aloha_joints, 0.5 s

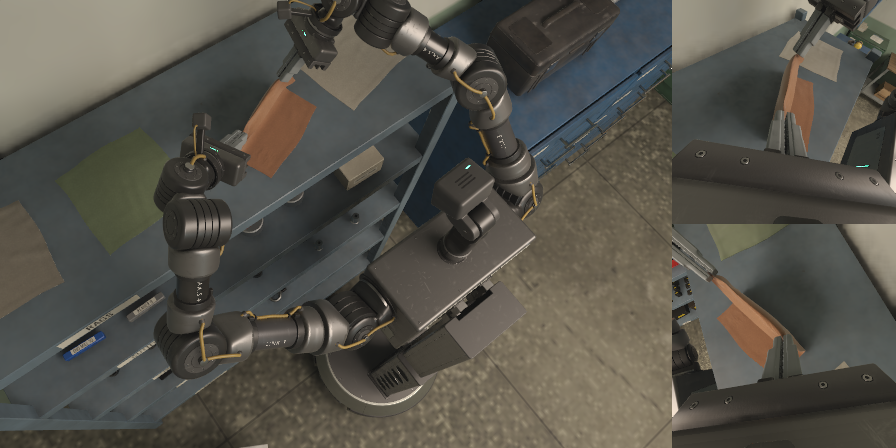R joints 150 -9 -123 43 -26 80 -57, 515 111 97, 11 56 -82, 98 -20 0, 2. L joints 153 53 -92 90 -71 50 -79, 445 267 97, 40 -73 -56, -88 -48 0, 2. Torso joints 946. Camera -33 485 1009, 24 -27 -93, -61 -79 7
[2.663, 0.928, -1.605, 1.566, -1.246, 0.879, -1.383, 0.02, 2.613, -0.153, -2.142, 0.743, -0.456, 1.402, -0.986, 0.02, 0.946]

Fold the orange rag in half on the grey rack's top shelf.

[2.584, 1.080, -1.465, 1.921, -1.138, 0.765, -1.115, 0.04, 2.638, 0.052, -1.972, 1.226, -0.535, 1.084, -0.979, 0.03, 0.946]
